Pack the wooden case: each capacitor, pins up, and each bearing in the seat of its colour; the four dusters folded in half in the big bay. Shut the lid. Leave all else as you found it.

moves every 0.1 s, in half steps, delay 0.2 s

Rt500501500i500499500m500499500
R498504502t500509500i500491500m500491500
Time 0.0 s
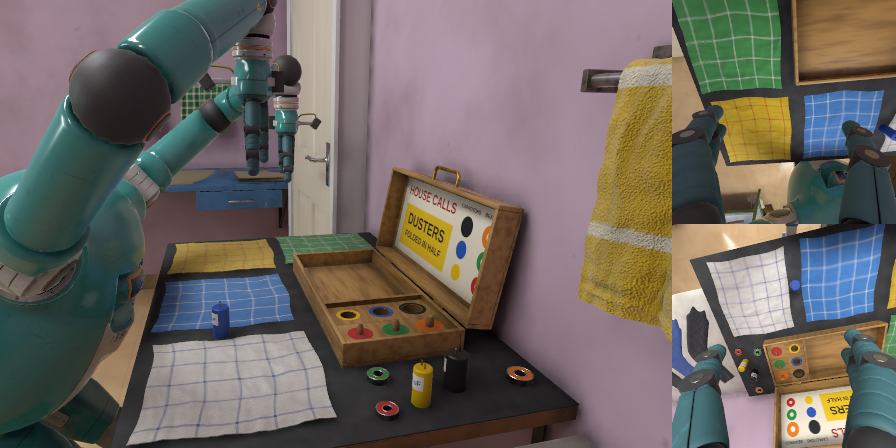C514 R472525433500600500490500599126t500425646i512574647m488574647e448502373 L475543535500600500512499401126t500575645i512426647m488426647e422513579

R496512502t500512500i500488500m500488500
R492524503500498500500t500511500i500489500m500489500e513518493
R486534505500496500500t500508499i500490499m500490499e515522489
R486540505500496500500t500506500i500489500m500489500
R485540507500496500500t500506500i500489500m500489500
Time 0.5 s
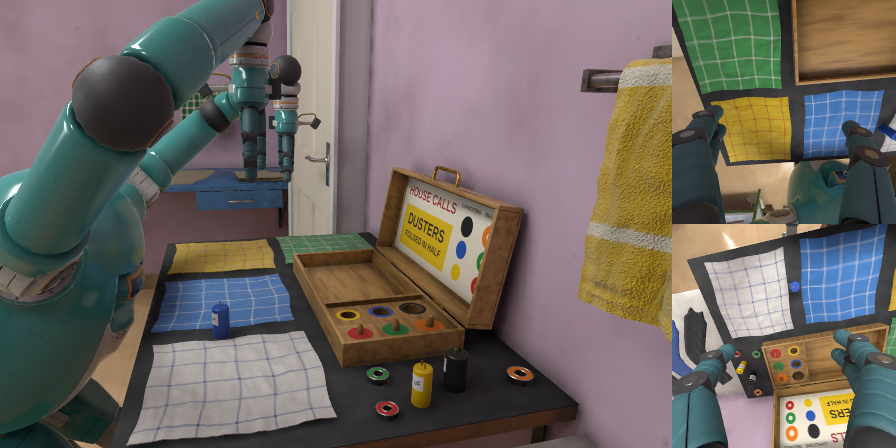C514 R470530434500600499488501599104t500439646i512559647m488559647e450505371 L475543535500600500512499401126t500575645i512426647m488426647e422513579

R483542507500496500500t500506500i500488500m500488500
R483540507500496500500t500507500i500489500m500489500
R486540505502496502500t500508500i500489500m500489500
R486540505502496502500t500508500i500489500m500489500e511522491
R483540507500496500500t500509500i500495500m500495500e512522495
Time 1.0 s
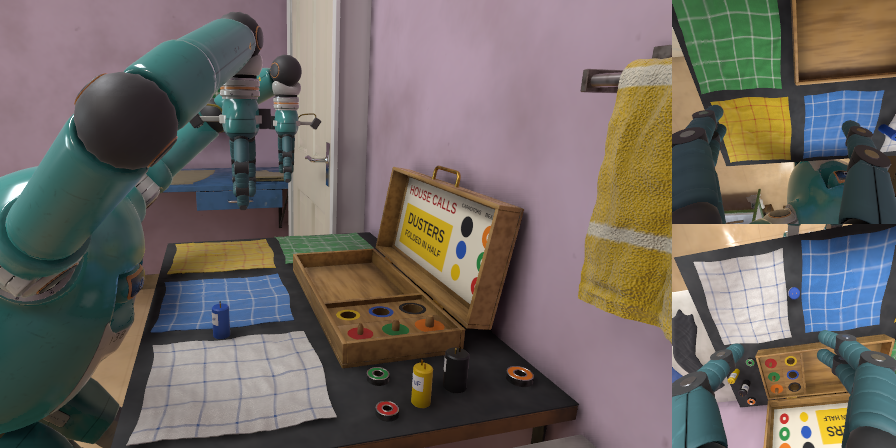C514 R466541436500600500484500599077t500448646i512543647m488543647e451509368 L475543535500600500512499401126t500575645i512426647m488426647e422512580

R485540507500496500500t500509500i500495500m500495500
R483540507500496500500t500509500
R483540507500496500500t500501500i500499500m500499500
R486540505500496500500t500507499i500492499m500492499
R486540505t500504500i500499500m500499500
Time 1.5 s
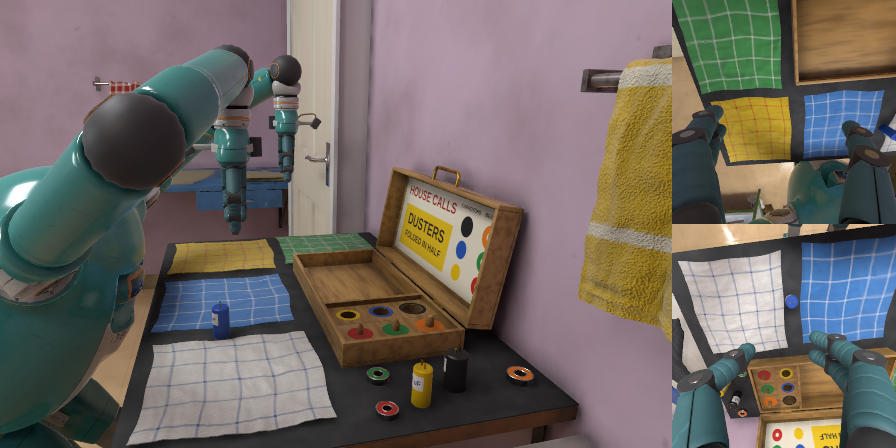C514 R461552438500600500481500598058t500460646i512535647m488535647e453513367 L475543535500600500512499401126t500575645i512426647m488426647e422513579

R485540507500496500500t500507499i500495499m500495499
R485540507t500502500i500502500m500502500
R486542505500496500500i500502500m500502500
R488542505502496500500e502506498
R488542505
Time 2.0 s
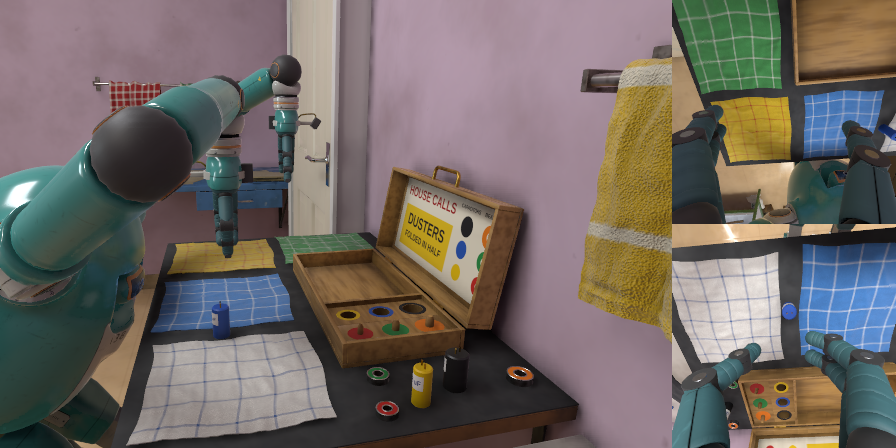C514 R457563439500600500477500597050t500465645i512532646m488532646e455516366 L475543535500600500512499401126t500575645i512426647m488426647e422513579

R490540503
R492542501
R494544502
R496540504
R496534502
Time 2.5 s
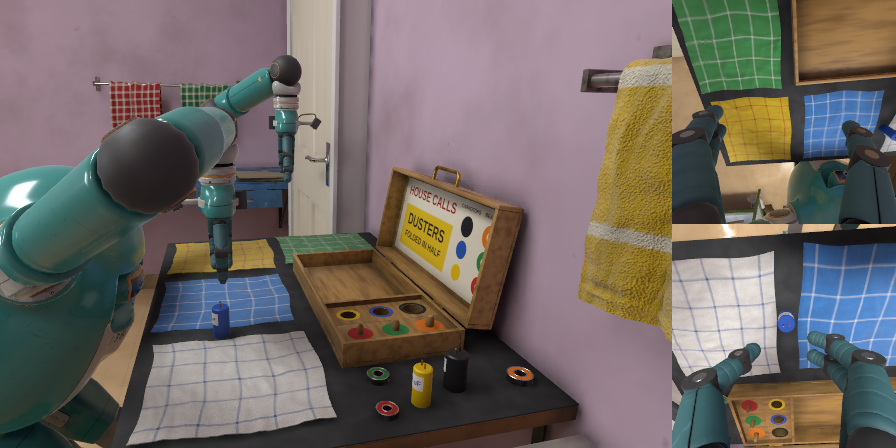C514 R455575440500600500476500597051t500465645i512534646m488534646e457519366 L475543535500600500512500401126t500575645i512426647m488426647e422513579

R496526502
R498518500
R498510500
hold
hold
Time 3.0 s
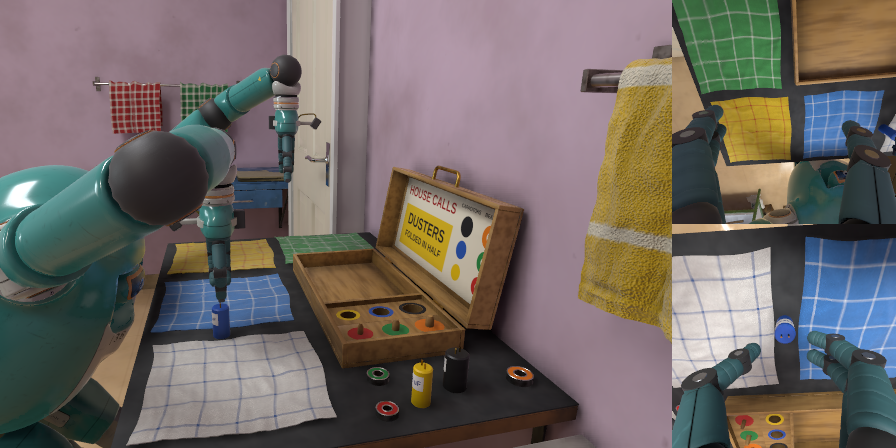C514 R454581441500600500476500597051t500465645i512534646m488534646e458522366 L475543535500600500512500401126t500575645i512426647m488426647e422513579

R500500500t500501500i500499500m500499500
R500504500t500502500i500498500m500498500
R500510500t500509498i500493499m500493499
R500518500t500502500i500498500m500498500
R500522500t500509498i500493499m500493499
R500524500t500498501i500501501m500501501e504504506
R500524500t500498501e502502502
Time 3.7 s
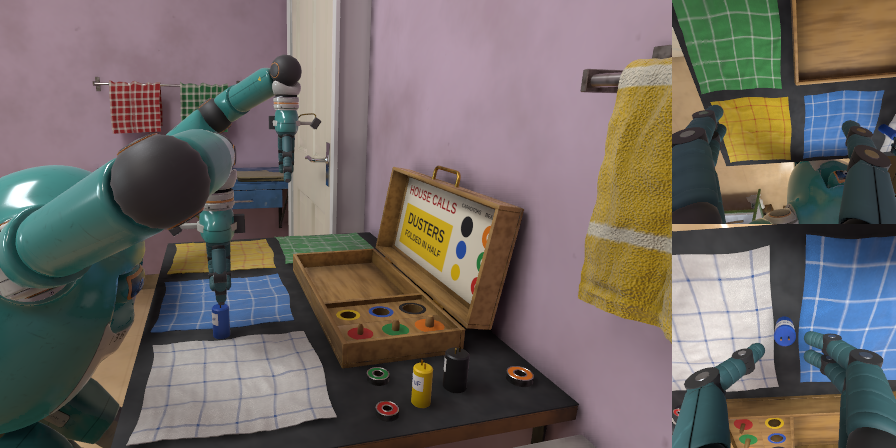C514 R454584441500600501476500597042t500470645i512530646m488530646e459523366 L475543535500600500512500401126t500575645i512426647m488426647e422513579

R500524500
R500524500i500501500m500501500
R500520500
R500516500
R500514500
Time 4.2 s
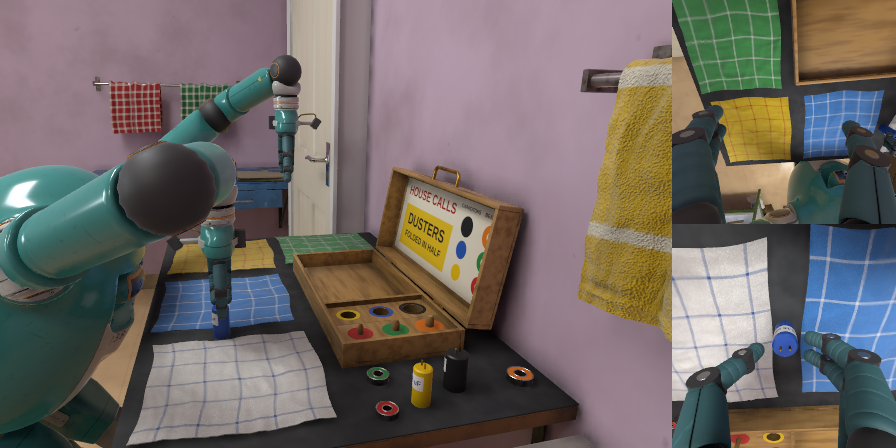C514 R454590441500600501476500597044t500469646i512530647m488530647e460525367 L475543534500600500512500401126t500575645i512426647m488426647e422513579

R500510500
hold
hold
hold
Rt500505500i500495500m500495500
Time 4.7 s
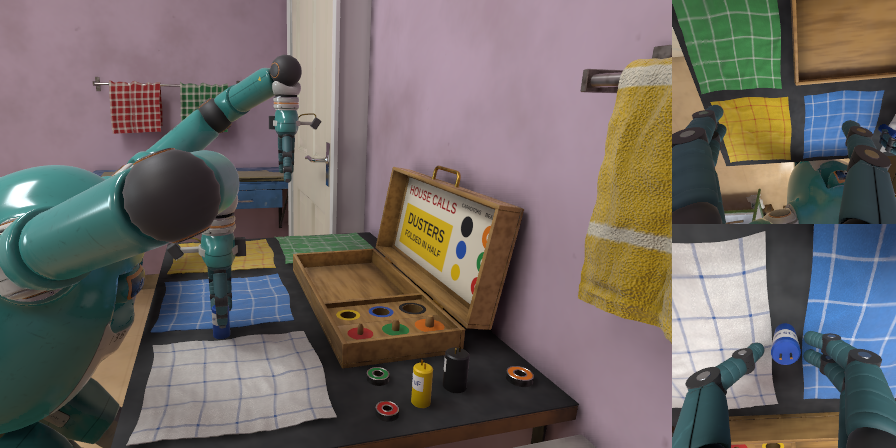C514 R454593441500600501476500597044t500469646i512530647m488530647e461526367 L475543535500600500512500401126t500575645i512426647m488426647e422513579

hold
Rt500505500i500495500m500495500
Rt500505500i500495500m500495500
Rt500505500i500495500m500495500
Rt500505500i500495500m500495500
Rt500505500i500495500m500495500
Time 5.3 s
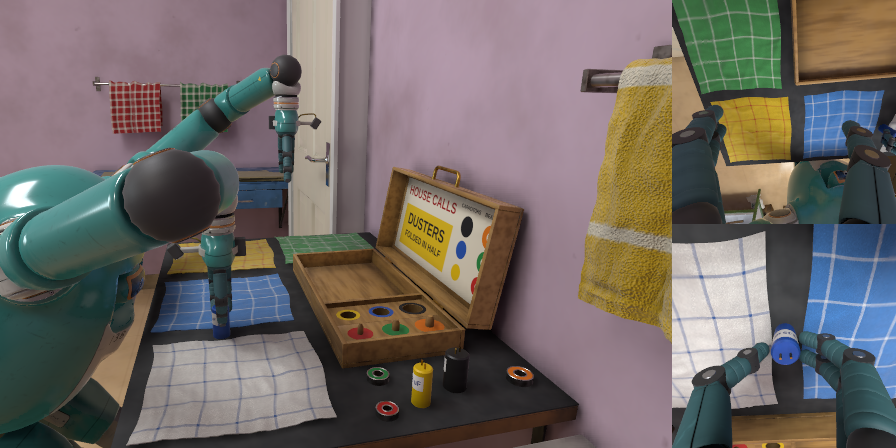C514 R454593441500600501476500597029t500477646i512523647m488523647e461526367 L475543535500600500512500401126t500575645i512426647m488426647e422513579

Rt500502500i500495500m500495500
Rt500499500i500500499m500495500
Rt500502500i500498500m500499500
Rt500507498i500495499m500497499
Rt500513496i500491498m500494498
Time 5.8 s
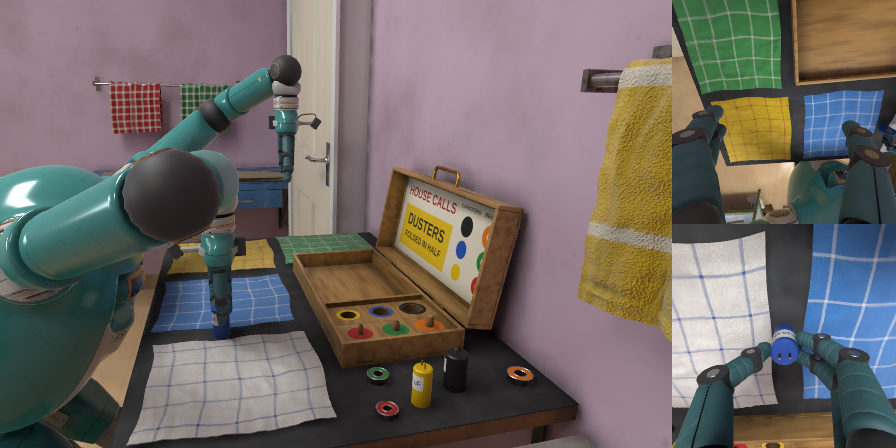C514 R454593441500600501476499597024t500478646i512521647m488518647e461526367 L475543535500600500512500401126t500575645i512426647m488426647e422513579

Rt500511496m500493497
Ri500491497m500493497
Ri500490497
Rm500493498
hold
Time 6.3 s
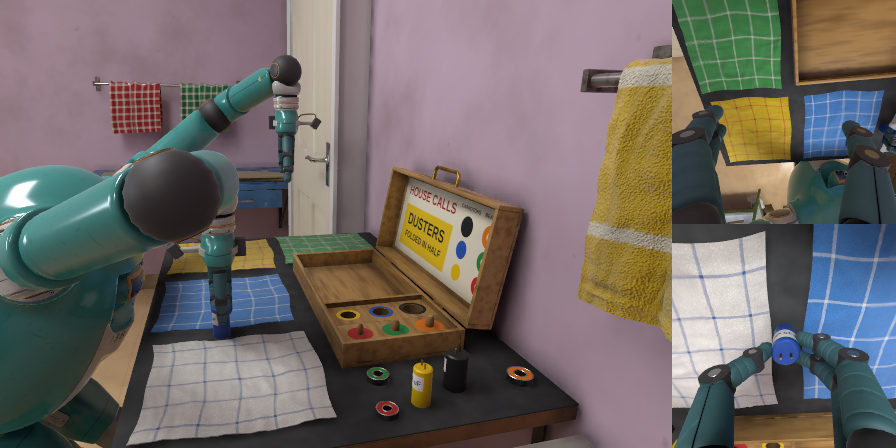C514 R454593441500600501476500597021t500480645i512520647m488518646e461526367 L475543535500600500512500401126t500575645i512426647m488426647e422513579

hold
R502488502
R504474502
R506456500
R508444499t500511497m500492498
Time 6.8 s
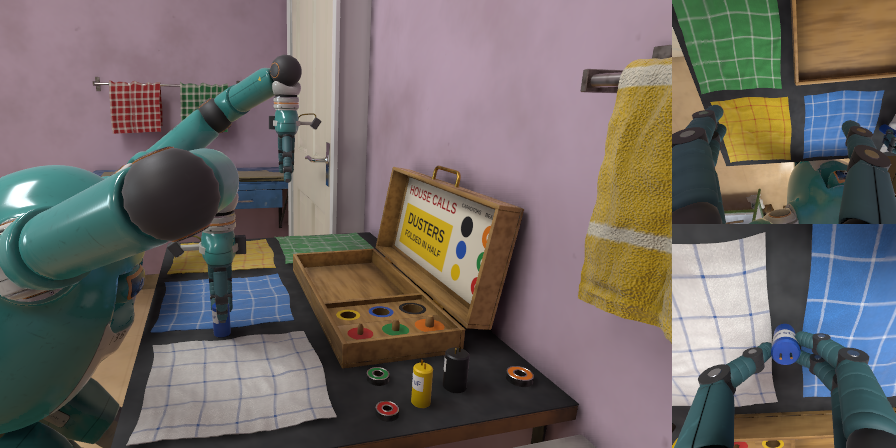C514 R454590441500600501476499597021t500480645i512520647m488518647e460525367 L475543535500600500512500401126t500575645i512426647m488426647e422513579

R512444501t500511496m500492497
R518450503i500490497
R526460504e495486508
R536472505e499490508
R546482505e505500508
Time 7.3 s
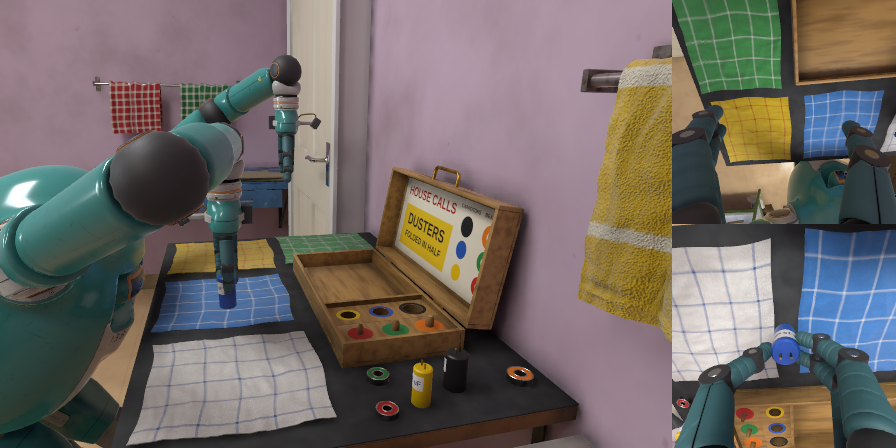C514 R458577441500600501476499597021t500481646i512520647m488517646e458521367 L475543535500600500512500401126t500575645i512426647m488426647e422513579

R554492506e507502511
R560498506
R562498506
R562500506
R562500508
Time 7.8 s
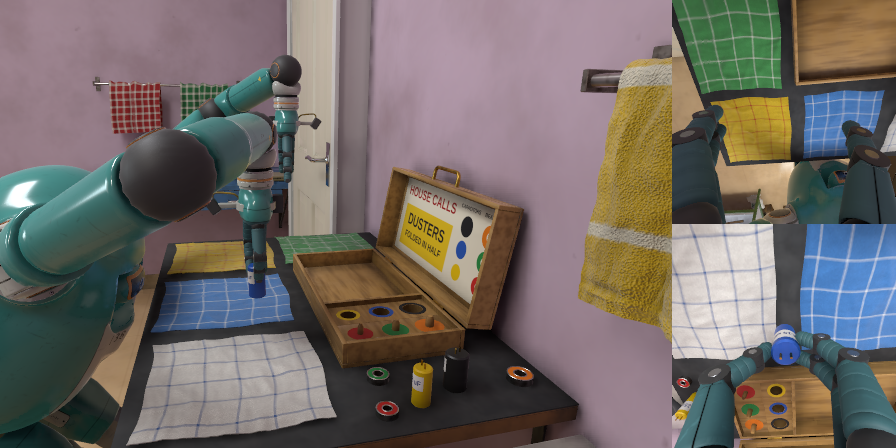C514 R473574443500600500476500597021t500481646i512520647m488517646e460522370 L475543535500600500512500401126t500575645i512426647m488426647e422513579

R562500508
R562500506
R562500506e512502523
R562500508
R562498508
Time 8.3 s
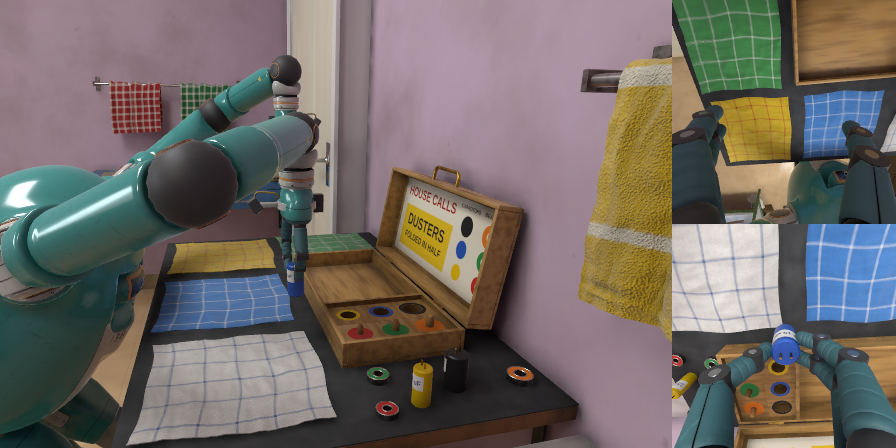C514 R490574445500600500476500597021t500481646i512520647m488517646e465524375 L475543534500600500512500401126t500575645i512426647m488426647e422512579

R562500506
R562500506
R562500508
R562500508e515506539
R562500506e513502541
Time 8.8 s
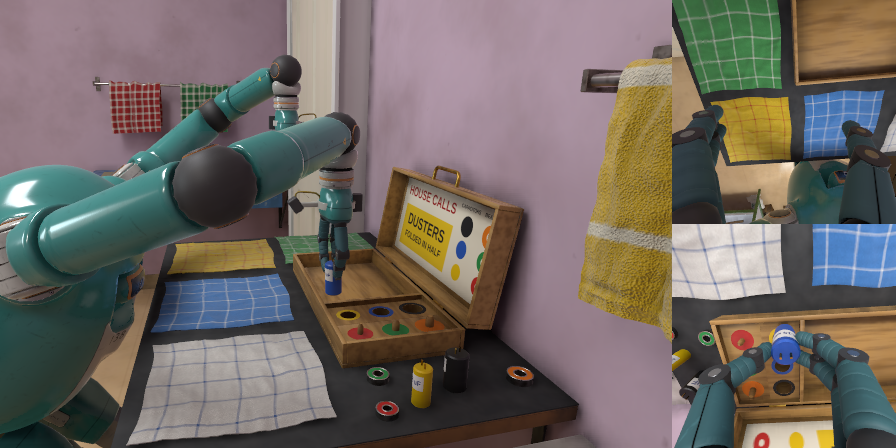C514 R507574447500600500477500597021t500481646i512520647m488517646e469527384 L475543534500600500512500401126t500575645i512426647m488426647e422512579

R562504506e513506541
R558512506e513512539
R548520505t500512496i500489496e512512535
R538522505e510516527
R526516504e507512519
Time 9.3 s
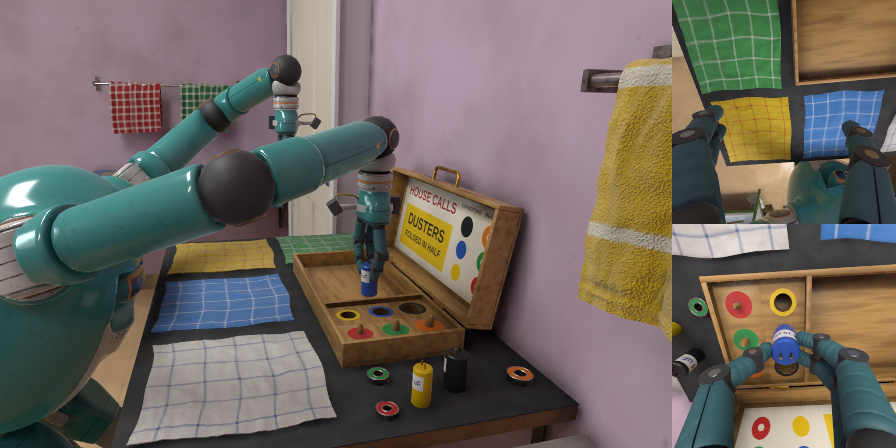C514 R523577448499600500476500597021t500481646i512520647m488517646e473529394 L475543535500600500512500401126t500575645i512426647m488426647e422513579

R518512501
R508506501
hold
hold
hold
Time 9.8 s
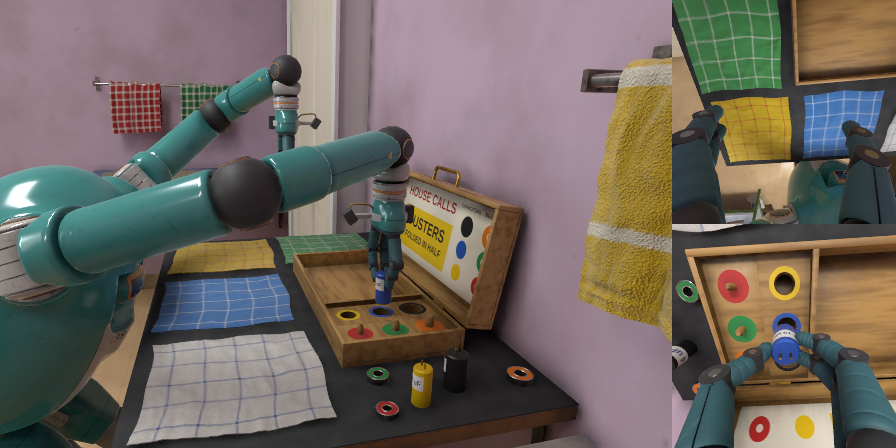C514 R527580449500600500476500597021t500481646i512520647m488517646e474531397 L475543534500600500512500401126t500575645i512426647m488426647e422513579

R500502502t500513495i500488496m500491497
R500506502
R498510502
R496514504
R498514504
R500514502
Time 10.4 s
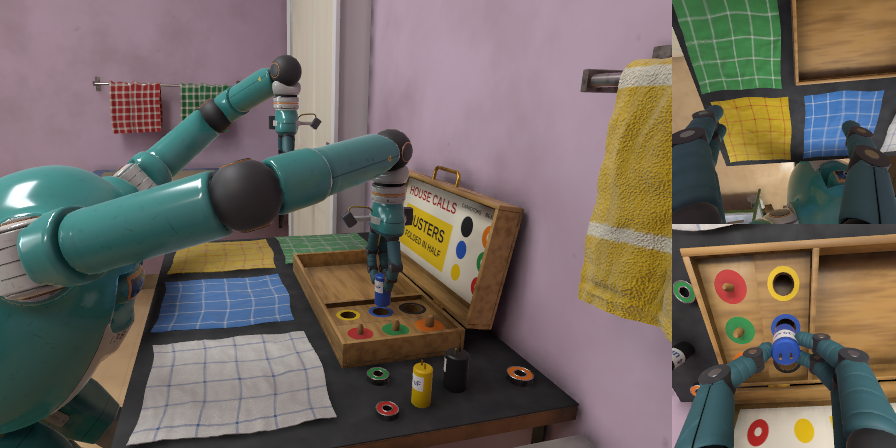C514 R526582449500600500476500597021t500481645i512520647m488517646e474532397 L475543534500600500512500401126t500575645i512426647m488426647e422513579

R498516500
R498516500
R500516500
R502516500
R500516500
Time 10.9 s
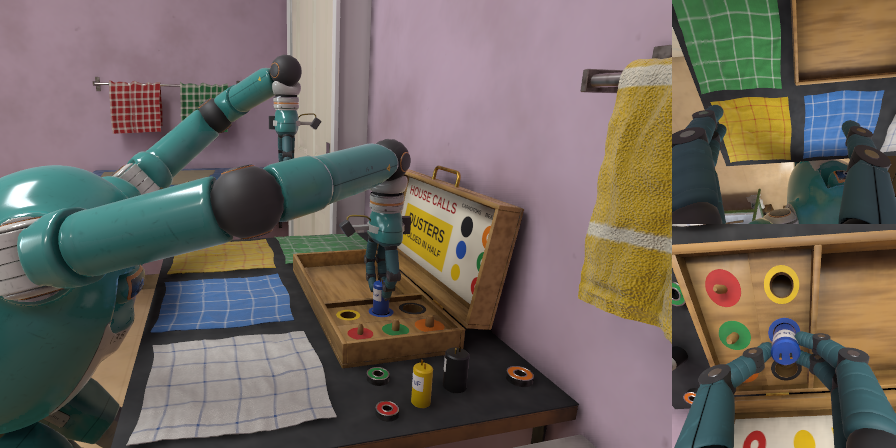C514 R526586450500600500477500597021t500481645i512520647m488517646e474534396 L475543534500600500512500401126t500575645i512426647m488426647e422513579

R500516500
R500514500
R500514500
R500514500
R500512500
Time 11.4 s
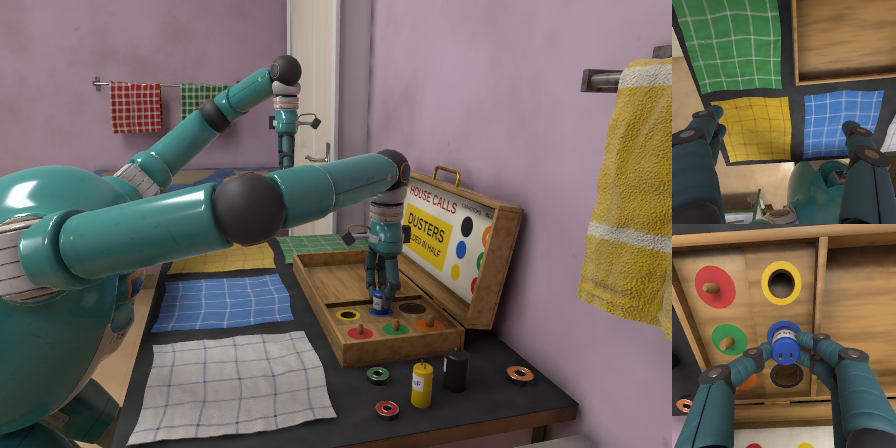C514 R526590450500600500476500597021t500481645i512520647m488517646e475536396 L475543535500600500512500401126t500575645i512426647m488426647e422513579

R500508500
R500506500
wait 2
Rt500507498i500494499m500495499
Rt500499500i500499500m500499500
R500504498t500498500i500501500m500502500
Rt500497500i500503500m500503500
Rt500497500i500504500m500504500
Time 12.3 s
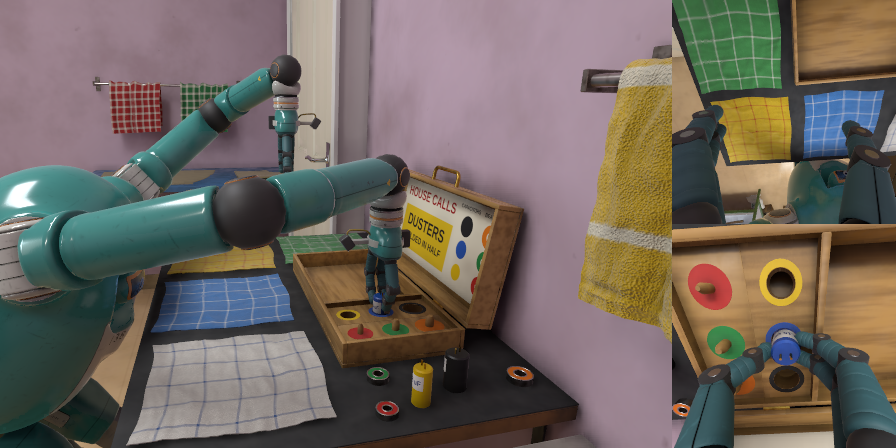C514 R526591450500600501476499597023t500479646i512520647m488518647e475537395 L475543535500600500512499401126t500575645i512426647m488426647e422513579

Rt500496500i500504500m500505500
Ri500502500
hold
hold
Rm500501500
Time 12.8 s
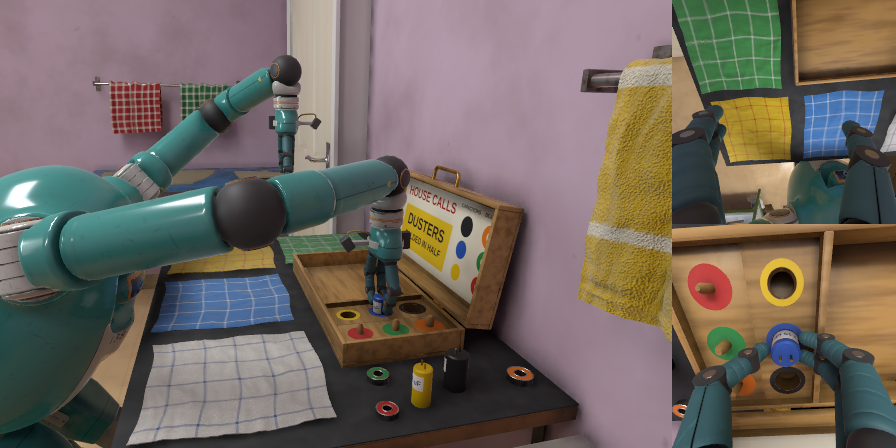C514 R526592450500600500476500597033t500474646i512525647m488524647e475537395 L475543535500600500512500401126t500575645i512426647m488426647e422513579

hold
hold
R500498500
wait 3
R500490500
R500478500
R500474502
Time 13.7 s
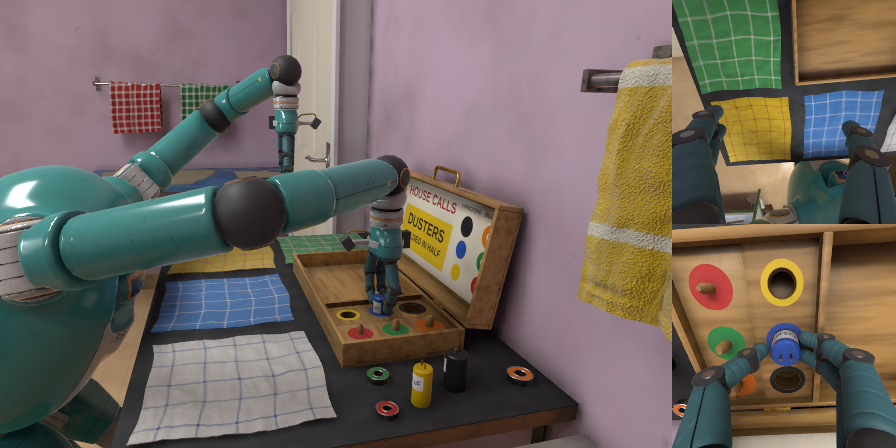C514 R526592450500600500477500597033t500474646i512525647m488524647e475537395 L475543535500600500512500401126t500575645i512426647m488426647e422513579

R500474502
R500474500e496482506
R500476500
R500482500
R500486500
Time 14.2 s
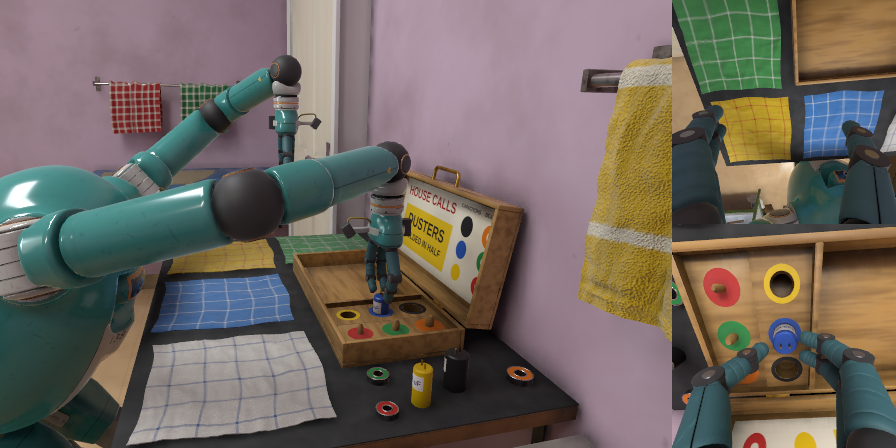C514 R526585450500600500476500597033t500474646i512525647m488524647e474533397 L475543535500600500512500401126t500575645i512426647m488426647e422513579

hold
hold
hold
R500496500 L500496500e506504502
R498482500e506514500 L498482500e516508503
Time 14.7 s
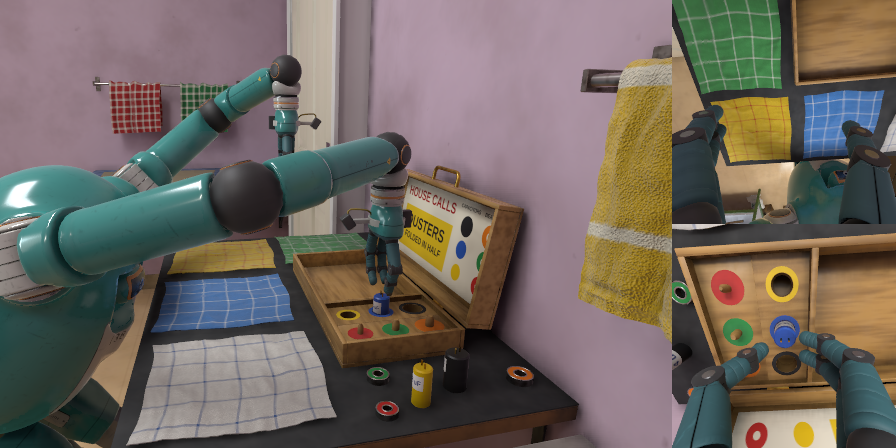C514 R526582450500600500476500597033t500474646i512525647m488524647e474532397 L475543535500600500512500401126t500575645i512426647m488426647e422513579

R498466500e508518503 L498466500500500498500e522504504
R500454500500500498500e506506506 L500454498e522492500
R500442500e501490512 L500444498e512470495
R500444500e499482516 L498444500e503458492
R500454500e497478514 L498454500e496458496
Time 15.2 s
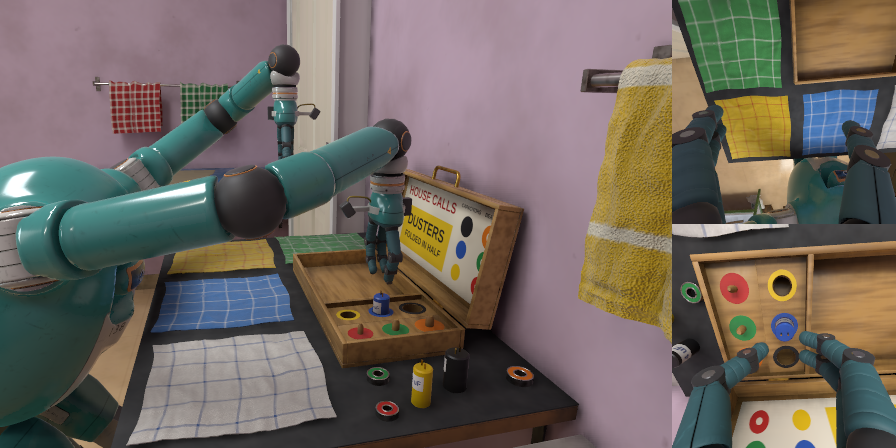C514 R526573450501600500476500597033t500474646i512525647m488524647e475533398 L474534534501600500512499401126t500575645i512426647m488426647e426511579

R500460500e497476512 L500460500e494458496
R500464500e497478512 L502464500e496462498
R500464500e495478514 L500462500e496462498
R500464500e495478516 L502462500e494458498
R500478500e493484516 L502476500e494462500
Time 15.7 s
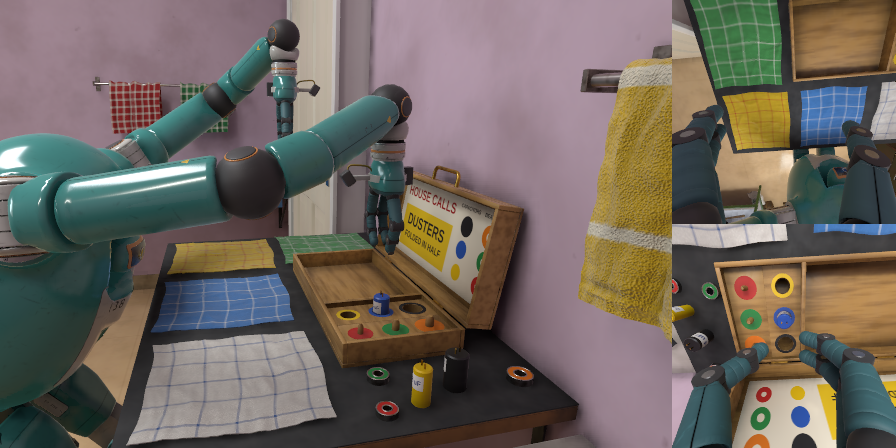C514 R526561450501600500476500597033t500474646i512525647m488524647e474526402 L474522534501600500512500401126t500575645i512426647m488426647e425499578

R502496502500500502500e497500516 L504494500500500502500
R502506500e501510510
hold
hold
hold
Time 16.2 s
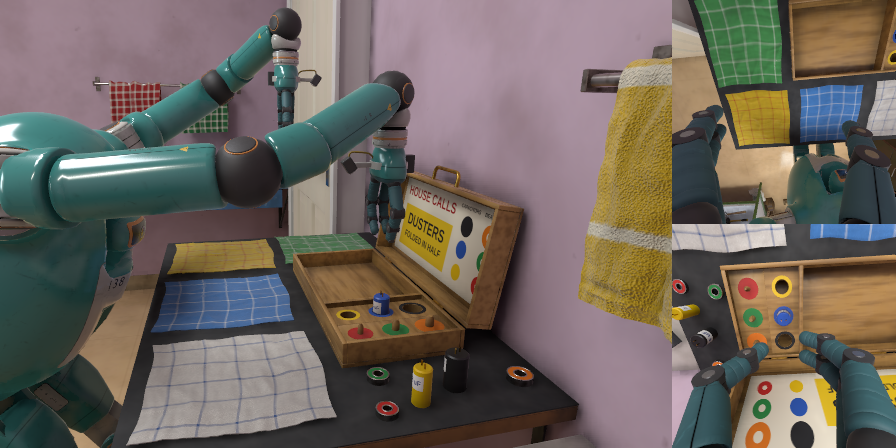C514 R526558450499600500477500597033t500474646i512525647m488524647e473526405 L475518535500600500512500401126t500575645i512426647m488426647e425495578

hold
L500500500 B500500501
R498498496 B501499503
R495498492500502500500 B502497505
R493500487500504500500 B502496508
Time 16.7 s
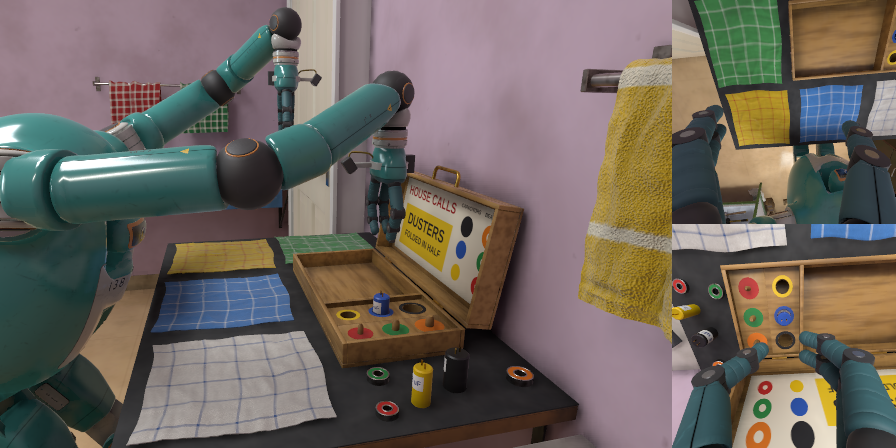C514 R526557450500600500476500597033t500474646i512525647m488524647e474526404 L474518535500600500512500401126t500575645i512426647m488426647e424494578

R493500483500504500500 B503495510
R489500483500504500500 B503494512
R488498481500506500500 B504494514
R486500476500508500500 B504493516
R487500474500508500500 B505492518
